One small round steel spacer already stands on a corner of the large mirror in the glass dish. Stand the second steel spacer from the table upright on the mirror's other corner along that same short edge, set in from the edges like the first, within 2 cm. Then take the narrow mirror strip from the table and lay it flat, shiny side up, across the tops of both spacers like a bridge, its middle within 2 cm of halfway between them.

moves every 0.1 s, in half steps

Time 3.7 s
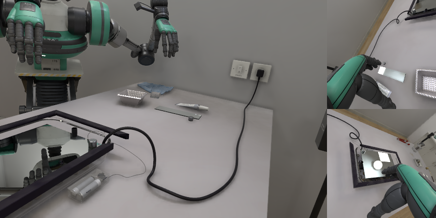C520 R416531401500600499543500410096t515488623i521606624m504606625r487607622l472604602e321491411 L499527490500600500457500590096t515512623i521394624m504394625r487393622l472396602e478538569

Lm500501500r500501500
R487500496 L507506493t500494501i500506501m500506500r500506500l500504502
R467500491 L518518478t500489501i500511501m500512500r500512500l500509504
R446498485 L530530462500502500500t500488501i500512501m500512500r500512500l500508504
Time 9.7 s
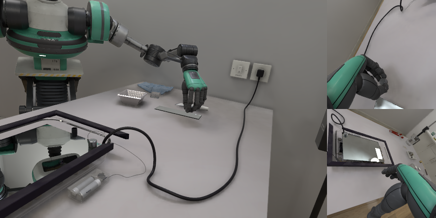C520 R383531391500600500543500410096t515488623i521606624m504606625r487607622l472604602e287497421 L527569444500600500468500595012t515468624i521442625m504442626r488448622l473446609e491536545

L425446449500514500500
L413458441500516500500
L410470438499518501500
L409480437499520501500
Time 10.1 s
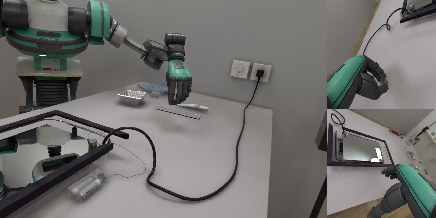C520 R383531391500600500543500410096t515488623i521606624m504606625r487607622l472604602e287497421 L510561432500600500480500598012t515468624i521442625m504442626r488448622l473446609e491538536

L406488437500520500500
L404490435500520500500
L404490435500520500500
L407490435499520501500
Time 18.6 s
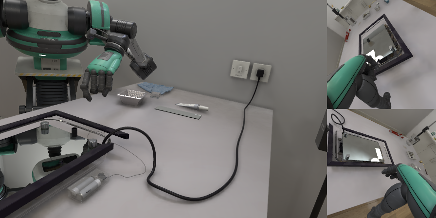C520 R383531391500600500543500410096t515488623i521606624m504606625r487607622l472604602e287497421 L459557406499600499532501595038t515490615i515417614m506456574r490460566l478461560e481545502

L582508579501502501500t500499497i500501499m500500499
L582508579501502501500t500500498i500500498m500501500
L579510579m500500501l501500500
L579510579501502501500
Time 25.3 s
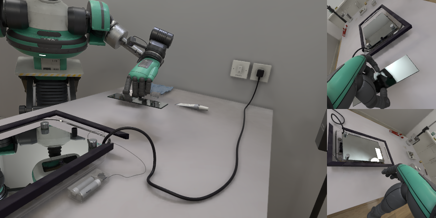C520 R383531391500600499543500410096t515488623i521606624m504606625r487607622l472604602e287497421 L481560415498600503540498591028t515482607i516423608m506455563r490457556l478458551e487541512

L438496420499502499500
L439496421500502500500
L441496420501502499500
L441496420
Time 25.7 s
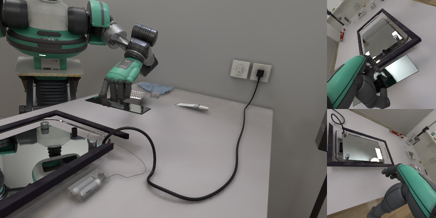C520 R383531391500600499543500410096t515488623i521606624m504606625r487607622l472604602e287497421 L469560398499600504542497591028t515482607i516423608m506455563r490457556l478458551e480540495

L439494419500502497500
L441496420
L441498423
L445504430
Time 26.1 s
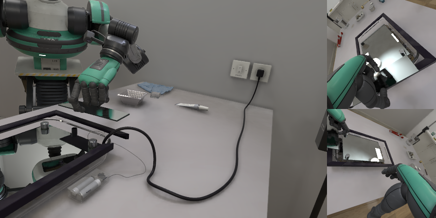C520 R383531391500600499543500410096t515488623i521606624m504606625r487607622l472604602e287497421 L457560382500600505543495590028t515482607i516423608m506455563r490457556l478458551e470535480

L454512438
L464522450
L476530467
L488532483500500500500
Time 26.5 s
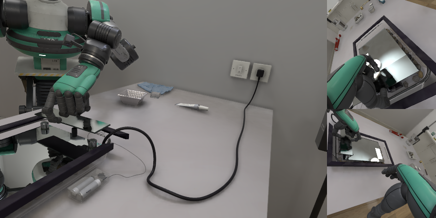C520 R383531391500600500543500410096t515488623i521606624m504606625r487607622l472604602e287497421 L449564371501600505543495590028t515482607i516423608m506455563r490457556l478458551e462531471

L497528494
L500520500
L501516501
L501512501
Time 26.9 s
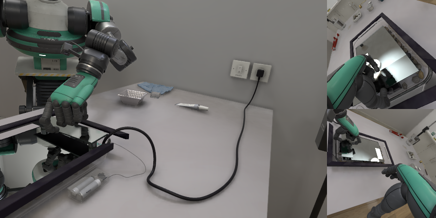C520 R383531391500600500543500410096t515488623i521606624m504606625r487607622l472604602e287497421 L448568370501600505543495590028t515482607i516423608m506455563r490457556l478458551e460533471

L501510501
hold
hold
Lt501493498
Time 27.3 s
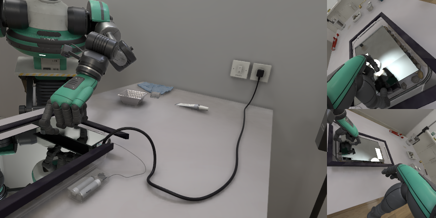C520 R382531391500600500543500410096t515488623i521606624m504606625r487607622l472604602e287497421 L448569370501600505543496590028t515482607i516423608m506455563r490457556l478458551e460533471

L503504500500500500500
Lt500496499i500505499
L503502500t499499500i500501500
L503500500t499501500i500499500
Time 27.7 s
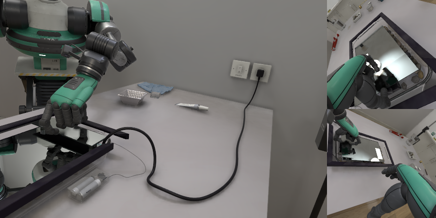C520 R383531391500600500543500410096t515488623i521606624m504606625r487607622l472604602e287497421 L448569370500600504543496590028t516482607i516423608m506455563r490457556l478458551e460533471

Lt499502500i500498501
Lt499502501i499497502
L501496501t500502501
L499494501t499504504i499496505
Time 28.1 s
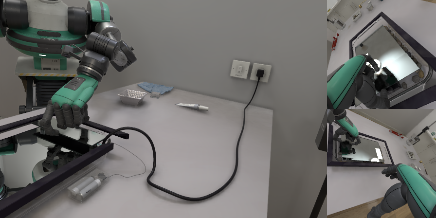C520 R383531391500600500543500410096t515488623i521606624m504606625r487607622l472604602e287497421 L449569370501600505543495590031t515484608i515420609m506455563r490457556l478458551e460533471

L499490501
L499484501t500505506i500496506m500501505r500501502l500500502
L500474500t500506508i500496507m500500506r500502506l501502505
L500462503t501504506i500498505m500500506r500502504l501503505
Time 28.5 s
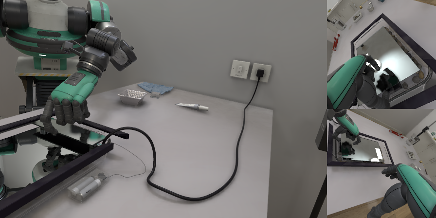C520 R383531391500600500543500410096t515488623i521606624m504606625r487607622l472604602e287497421 L449566370501600505543496590040t514490614i515415617m506456567r490458558l478459553e461532471

L499448510t501505508i500495508m500500506r500502506l501502505
L497436524t499510507i500489506m500501505r500501505l500500503
L493434546t499515506i501488505m500501504l500500502
L492438564t499514502i501489501l500500502
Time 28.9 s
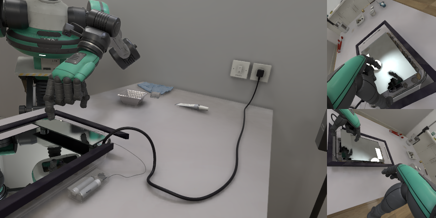C520 R383531391500600500543500410096t515488623i521606624m504606625r487607622l472604602e287497421 L448554375501600504543496590057t514502624i515403625m506457573r490460565l478460558e464531473

L492448570t502510499i500492498m500500501r500500501e544514538
L492460567l501500501
L493472554t501503499i500496499r500500501
L494480538
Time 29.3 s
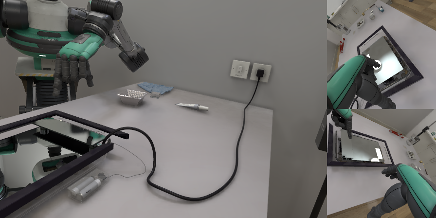C520 R383531391500600500543500410096t515488623i521606624m504606625r487607622l472604602e287497421 L446546388501600504543496590069t515511623i515398625m506457574r490460566l479461559e472534480

L496490519
hold
hold
hold
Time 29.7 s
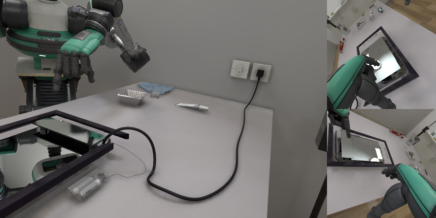C520 R383531391500600500543500410096t515488623i521606624m504606625r487607622l472604602e287497421 L446544390500600505543496590072t515512623i515394624m506457574r490460566l479461560e473534481

hold
hold
hold
hold
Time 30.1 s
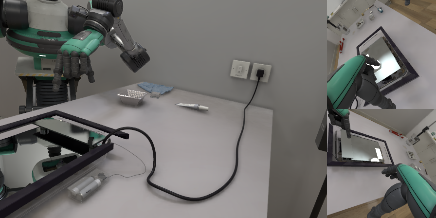C520 R383531391500600500543500410096t515488623i521606624m504606625r487607622l472604602e287497421 L446544390500600505543496590072t515512623i515394624m506457574r490460566l479461560e473534481

hold
hold
hold
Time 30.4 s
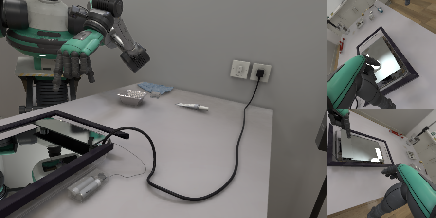C520 R383531391500600500543500410096t515488623i521606624m504606625r487607622l472604602e287497421 L446544390500600505543496590072t515512623i515394624m506457574r490460566l479461560e473534481

hold
hold
hold
hold
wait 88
done
